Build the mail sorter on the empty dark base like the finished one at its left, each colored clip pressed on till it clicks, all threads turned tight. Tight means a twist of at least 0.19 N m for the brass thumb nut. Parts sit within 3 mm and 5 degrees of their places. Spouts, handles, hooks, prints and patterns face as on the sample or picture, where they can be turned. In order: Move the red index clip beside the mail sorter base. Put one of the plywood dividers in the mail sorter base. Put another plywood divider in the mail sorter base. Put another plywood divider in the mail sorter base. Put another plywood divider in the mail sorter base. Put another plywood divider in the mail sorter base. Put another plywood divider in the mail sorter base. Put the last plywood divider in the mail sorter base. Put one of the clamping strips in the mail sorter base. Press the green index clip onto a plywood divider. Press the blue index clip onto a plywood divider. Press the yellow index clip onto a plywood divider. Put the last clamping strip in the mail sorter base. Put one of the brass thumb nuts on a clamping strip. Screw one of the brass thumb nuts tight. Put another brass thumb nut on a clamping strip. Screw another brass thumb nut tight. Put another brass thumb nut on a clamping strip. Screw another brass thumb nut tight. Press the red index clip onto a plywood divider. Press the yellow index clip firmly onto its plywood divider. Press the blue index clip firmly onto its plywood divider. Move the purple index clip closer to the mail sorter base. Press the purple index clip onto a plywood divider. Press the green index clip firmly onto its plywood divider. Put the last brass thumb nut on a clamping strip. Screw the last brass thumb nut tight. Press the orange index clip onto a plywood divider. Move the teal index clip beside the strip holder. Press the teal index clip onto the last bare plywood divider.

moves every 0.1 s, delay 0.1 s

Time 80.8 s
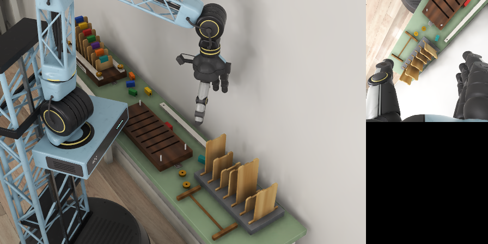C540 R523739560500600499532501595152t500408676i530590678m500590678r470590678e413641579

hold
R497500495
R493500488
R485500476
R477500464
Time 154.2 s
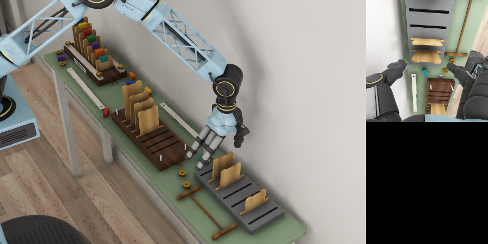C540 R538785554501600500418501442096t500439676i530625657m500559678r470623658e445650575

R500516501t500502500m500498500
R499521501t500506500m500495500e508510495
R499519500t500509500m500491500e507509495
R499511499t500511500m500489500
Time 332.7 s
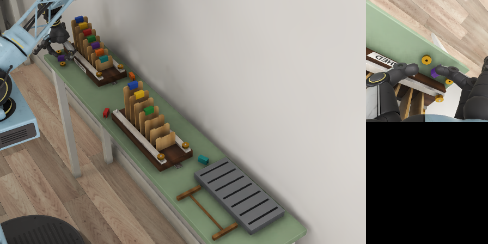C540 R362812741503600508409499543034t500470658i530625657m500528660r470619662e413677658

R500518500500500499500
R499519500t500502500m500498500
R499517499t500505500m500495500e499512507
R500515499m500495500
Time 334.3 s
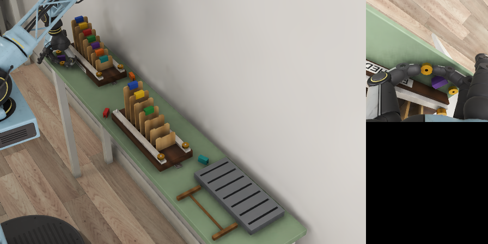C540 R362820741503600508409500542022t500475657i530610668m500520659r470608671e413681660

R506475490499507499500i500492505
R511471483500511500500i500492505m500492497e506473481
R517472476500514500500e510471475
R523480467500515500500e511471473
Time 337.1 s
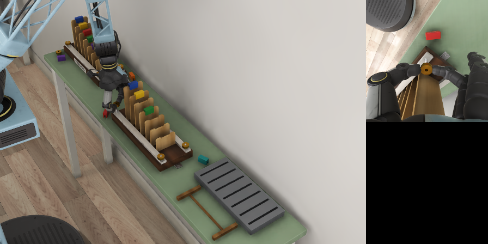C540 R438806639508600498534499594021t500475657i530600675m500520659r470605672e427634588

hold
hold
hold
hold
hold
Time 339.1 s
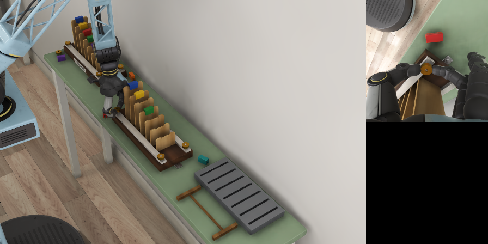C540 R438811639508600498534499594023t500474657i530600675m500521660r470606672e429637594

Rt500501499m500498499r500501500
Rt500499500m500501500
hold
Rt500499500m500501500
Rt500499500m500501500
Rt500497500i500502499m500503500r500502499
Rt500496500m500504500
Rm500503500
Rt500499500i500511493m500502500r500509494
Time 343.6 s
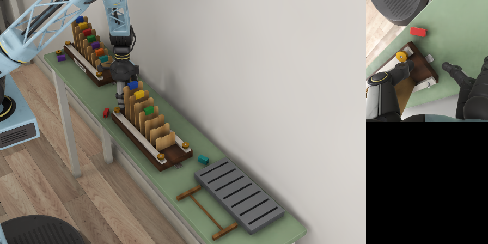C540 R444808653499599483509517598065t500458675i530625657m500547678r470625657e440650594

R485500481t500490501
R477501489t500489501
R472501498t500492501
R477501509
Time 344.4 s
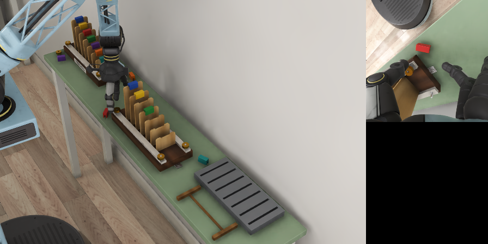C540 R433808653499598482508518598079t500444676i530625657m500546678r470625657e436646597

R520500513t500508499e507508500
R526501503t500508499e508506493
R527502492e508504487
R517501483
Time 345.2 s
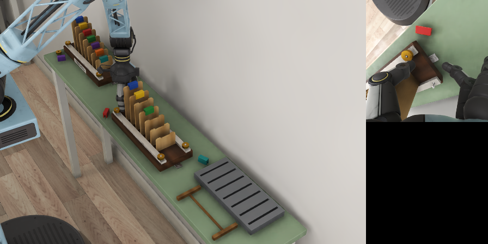C540 R444809649500599483508517598062t500461675i530625657m500546678r470625657e440648593

R472501492t500486502
R470502504t500490501
R480501515e497501513
R491501519e501506512
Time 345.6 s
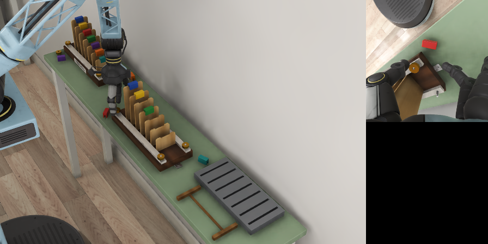C540 R434809649500598483508517598078t500445676i530625657m500546678r470625657e437646596

R498500520t500502500e503507510
R501500515t500505500
Rt500507500
Rt500508500
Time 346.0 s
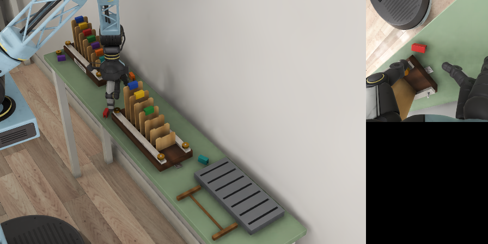C540 R434809655499598482509518598078t500445676i530625657m500546678r470625657e437648599

Rt500508500
hold
R502500501t500506499
R509500505
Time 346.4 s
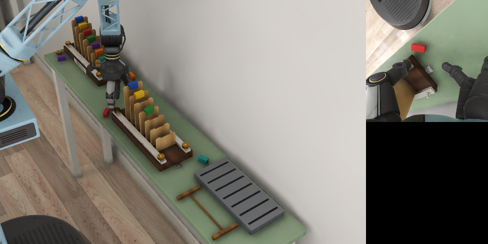C540 R434809655499598483509517598072t500451676i530625657m500546678r470625657e437648599

R516500508
R522501504t500501500
R522501496t500499500
R517500487t500497500
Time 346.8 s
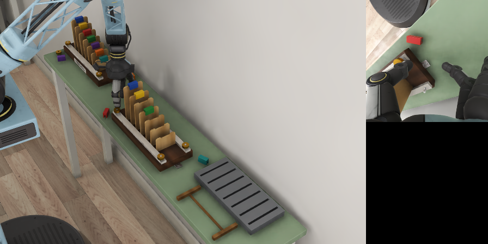C540 R441809656499598483509517598068t500455675i530625657m500546678r470625657e440650597

R511499481
R502500477t500493501e499494486
R492500477t500491501e497493489
R482501483t500490501e495492496
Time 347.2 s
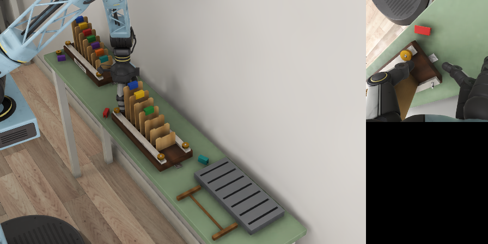C540 R444809650499599483508517598065t500457675i530625657m500546678r470625657e440649593

R474501491t500489501e493493504
R474501503e493495510
R480500512e494499513
R488500518t500501500e498503514
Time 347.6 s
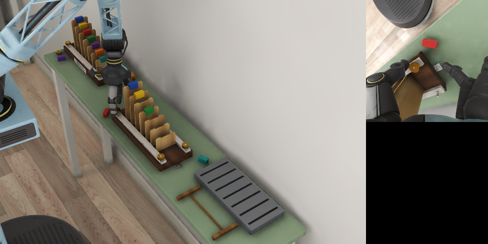C540 R436809648500599483508517598078t500445676i530625657m500546678r470625657e438646593

R496500521t500503500
R506500521t500505500
R515500517t500507500
R522500508t500508500
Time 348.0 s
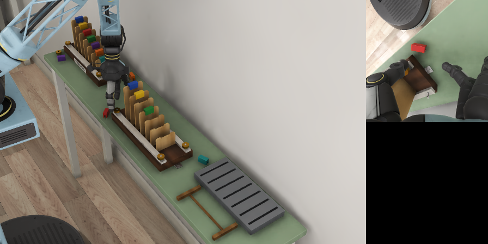C540 R435809656499598482510518598076t500446676i530625657m500546678r470625657e438649599

R527501499t500507500
R524501488
R515500481
R504500478t500497501e501495484
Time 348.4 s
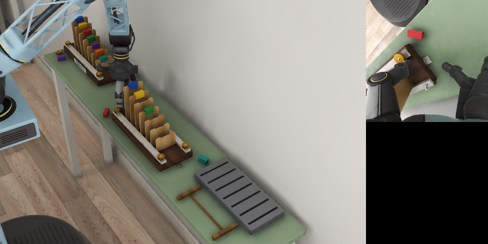C540 R443809655499598483509517598066t500457675i530625657m500546678r470625657e440650597

R495500477t500494501
R486501481t500491501
R477501486t500486501
R470502495t500484501
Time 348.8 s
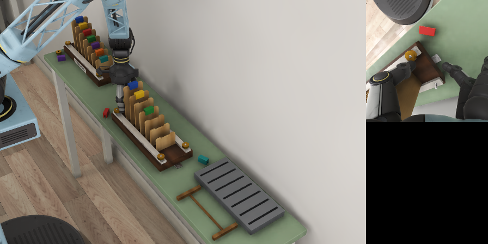C540 R442808647500598482507518598069t500454676i530625657m500546678r470625657e439647592

R470502507t500490500
R484501517t500497500
R494500520
R503500521t500503500e506509508
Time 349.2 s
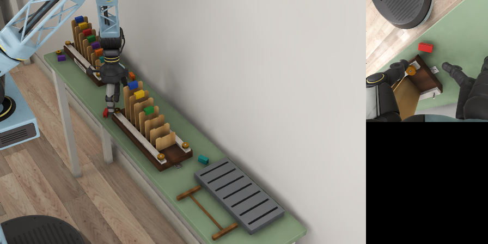C540 R434809651500598482508517598080t500443676i530625657m500546678r470625657e436646596

R512500519t500506500e508510503
R520500511t500508500e508509498
R526501502t500509500e508506492
R529501491t500507500
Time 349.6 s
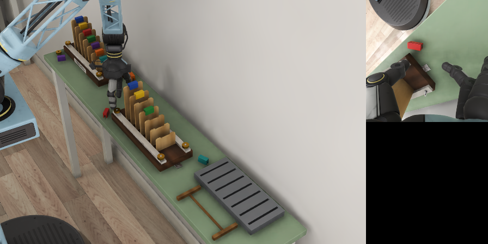C540 R439809657499598482510518598072t500451676i530625657m500546678r470625657e439650598

R520502484t500503500
R510500487
R503500494t500496501
Rt500494501m500501500
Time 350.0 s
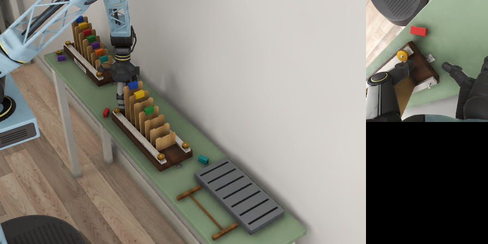C540 R444809653499598483509517598067t500456675i530625657m500546678r470625657e441650594

Rt500494501
R499500498t500493500
R497500490t500492500
R494500483
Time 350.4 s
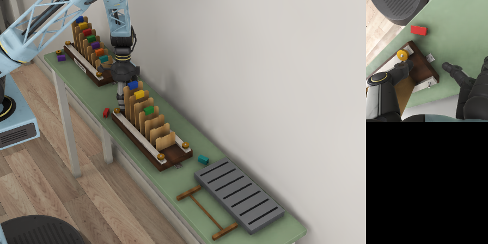C540 R444809653499599483508517598068t500456676i530625657m500547678r470625657e441650594

R488500480t500489501
R482501482t500484501
R482501486t500478502
R482502490t500472502
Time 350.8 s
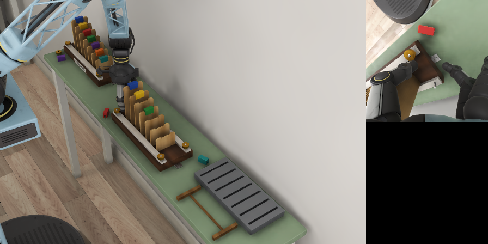C540 R444808648501599483505517598056t500467673i530625657m500547678r470625657e439646592

Rt500468502
Rt500465502
R484502492t500462502
R489500493t500461501
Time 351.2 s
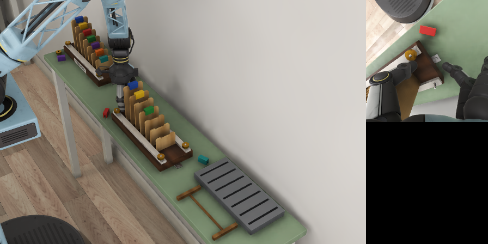C540 R444808649501599483504517599060t500463674i530625657m500547678r470625657e438646592

R494499495t500460500e503502496
R504497501t500472498
R510491504t500508500
R507487502t500521501
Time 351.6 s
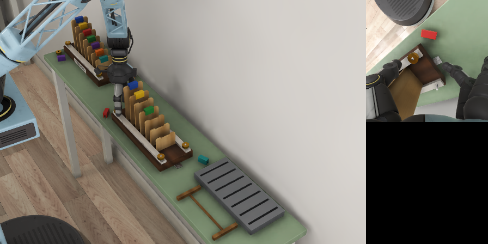C540 R443807648499598482508518598097t500427675i530625657m500547678r470625657e439646591

R503486501t500524501
R500491500
hold
R500500500
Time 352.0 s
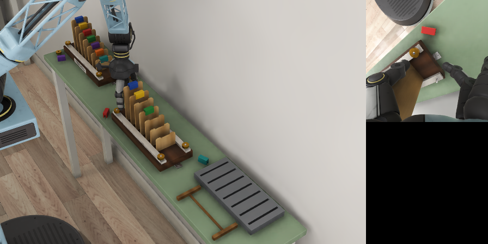C540 R444803648499598483508517598074t500449676i530625657m500547678r470625657e437644589

R500500501
R500499501
R500494500
R500489499501499499500
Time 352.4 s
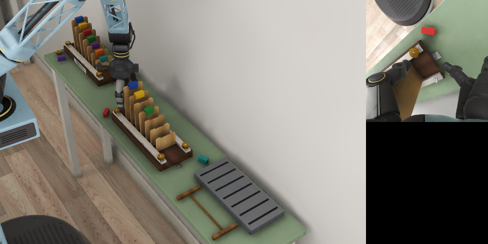C540 R444803648499598483508517598073t500450676i530625657m500547678r470625657e437644589

R498490497502496498500
R496495495503493497500t500501500m500497497
R495500494503491496500t500505495m500494492
R495502493503491496500t500508489m500491487e491491498
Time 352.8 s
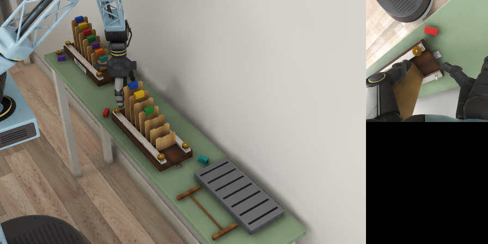C540 R443800647505599486501514599069t500451675i530625657m500544675r470625657e433639587

R494503493504491496500t500511485m500490485e491491498
R495503493504490495500t500511486m500490490e490490499
R495502493504490495500t500509491m500491495
R495502493504490495500t500506495m500497498
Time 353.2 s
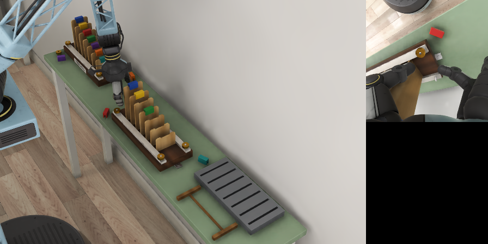C540 R441801645512599492489509599046t500463661i530625657m500533661r470625657e430636587

R496502493504491495500t500503498m500497499
R495503493504491496500t500503500m500498499
R495503494504490496500t500496506i500498502m500491497r500498502
R496503493504490495500t500500503i500499500m500498500r500500499
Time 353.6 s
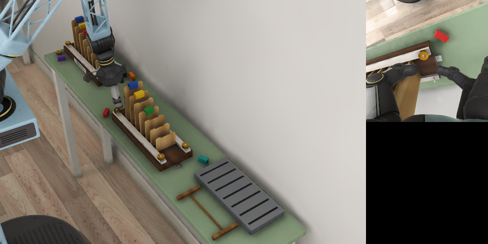C540 R439802642518598499476505597036t500469657i530625657m500529660r470625657e425632588

R495503492504490495500t500502500i500499500m500500501r500500499
R495505493503491496500i500501499r500501499
R497512494503491496500e515511494
R499519497503492497500
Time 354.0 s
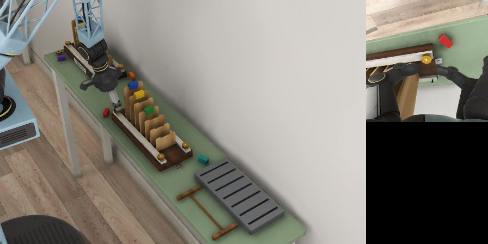C540 R438804639524597507463502593034t500469658i530624657m500527660r470625656e423630589

R499521499503495498500
R500517500
R500510501
hold
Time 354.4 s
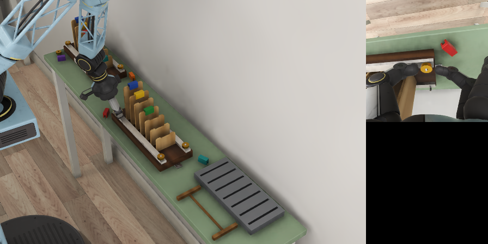C540 R438812639526596512458500591033t500470658i530625657m500527660r470625657e434640586

hold
Rt500502500m500498500
Rt500505500m500495500
hold
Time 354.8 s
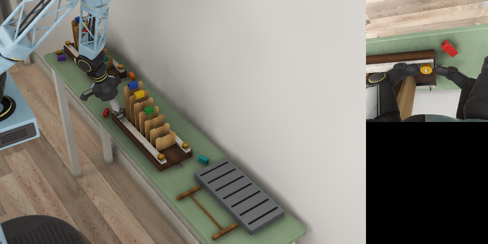C540 R438812639526596512458500591030t500471658i530625657m500525660r470625657e434640586

Rt500504500m500495500
Rt500503500m500495500
Rt500503500m500495500
Rt500501498i500499501m500495497r500499501
Rt500509495i500494505m500484491r500494505
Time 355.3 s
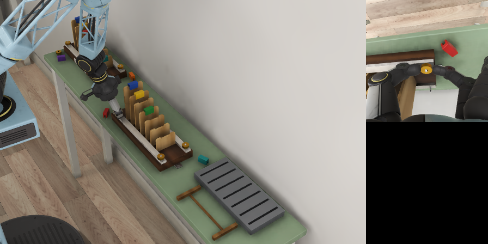C540 R438811639526596512458500591022t500475658i530625657m500521661r470625657e434640586

Rt500515490i500493506m500474483r500493506
Rt500517490i500493506m500472482r500493506
Rt500519490i500492506m500471482r500492506
Ri500492506r500492506
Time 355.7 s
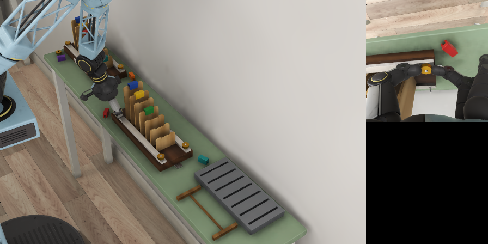C540 R438812639526596511458501591019t500476657i530617664m500519659r470617664e434640587

Ri500492506m500471482r500492506
Ri500492505r500492505
Ri500492505r500492505
R499499500500506500500i500493504r500493504
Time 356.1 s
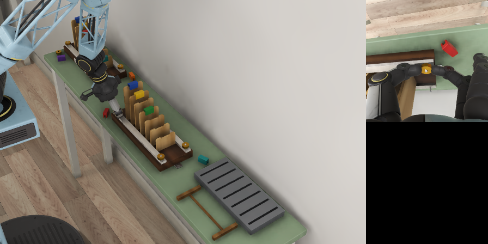C540 R438812639526596511458501591018t500477657i530607671m500519659r470607670e434640587

R499499500500514500500i500493504r500493504
R499500500501518500500
R499500500501518500500i500495502r500495502
R499500500501519500500
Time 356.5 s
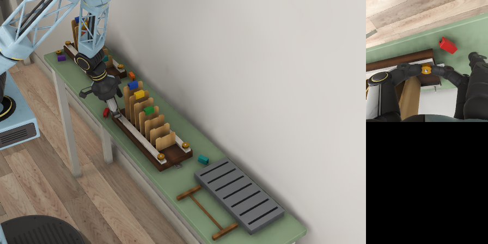C540 R437812639528596506479500598018t500477657i530600674m500518659r470600674e434641589

R500500500500518500500i500497501r500497501
R500500500500512500500i500496502r500496502
hold
hold
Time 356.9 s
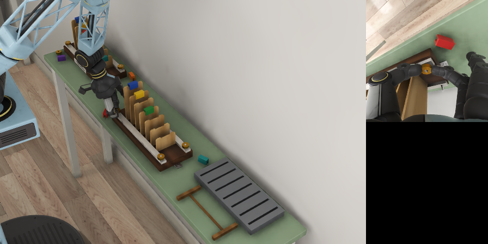C540 R437812639529596502495500600018t500477657i530596676m500518659r470595676e434642591

R500500500500508500500
R500500500500515500500
R500500501500519500500
R500500501500520500500
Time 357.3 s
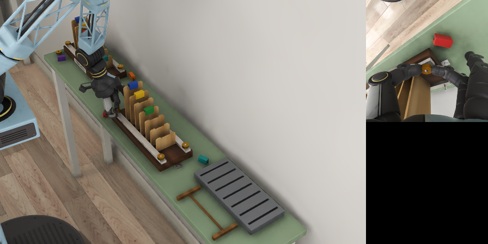C540 R437812639528596498507500600018t500477657i530594677m500518659r470594677e434642592

R500500501500520500500
R500500501500519499500
R500500500500513499500
hold
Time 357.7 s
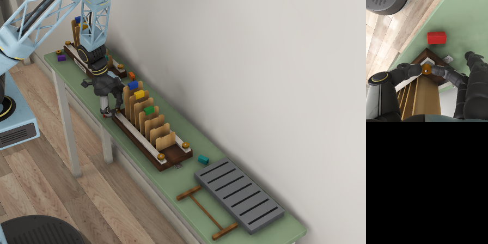C540 R437811640527596492531499595018t500477657i530594677m500519660r470594677e434643594

hold
hold
Rm500470480
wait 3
Rt500515492m500475485
Rt500506497m500489495
Rt500499500m500499500
Rm500501500
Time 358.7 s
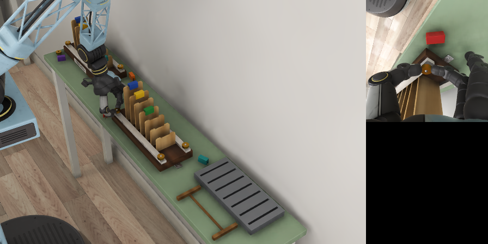C540 R437811640527596491533499594018t500477657i530594677m500519660r470594677e434643595

Rt500499500
Rt500499500m500501500
Rt500497500m500502500
Rt500494501i500509496m500507500r500509496
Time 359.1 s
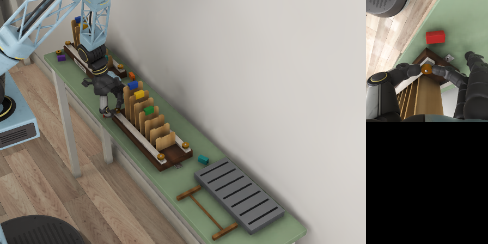C540 R437811639527596491534499594022t500475657i530594677m500521661r470594677e434643595

Rt500493501i500517491r500517491
Rt500496501i500517490r500523486
Rt500500501i500515490m500501499r500519487
Rt500502500i500513490r500512491
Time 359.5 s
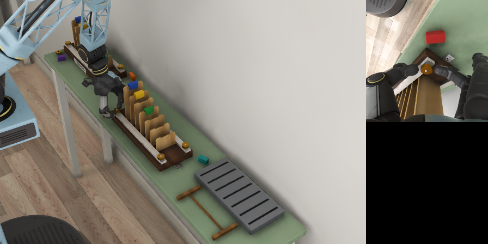C540 R437812639527596491534499594034t500470658i530612667m500527660r470616664e435643595

R500500500500499500500i500512491m500499500r500508493
R500500500500493500500i500509493
R500500499500487501500r500504497
R500500499500483500500e501498492
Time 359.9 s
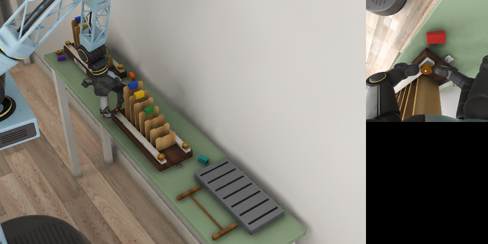C540 R437812640528596493525500597031t500471658i530624657m500526660r470624658e434643594

R500500499500482500500
R500500499500481500500
R500499499500481500500r500502498
R500499499500482500500
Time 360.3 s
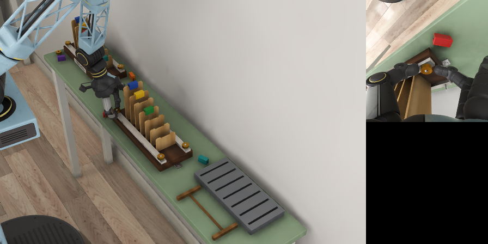C540 R437812639529596499502500600031t500471658i530624658m500526660r470623659e434642592

R500500499500482500500i500501499
R500500500500482500500
R500500499500482501500
R500500499500482501500
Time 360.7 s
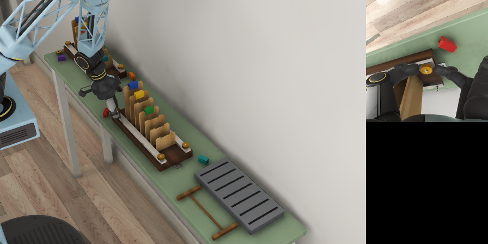C540 R437812639528596506476501597031t500472658i530623658m500526660r470623659e434641590

R500500499501483500500t500501500m500498500r500502498
R500500500501489500500t500505500m500495500
R500500500500495500500m500495500
Rm500495500
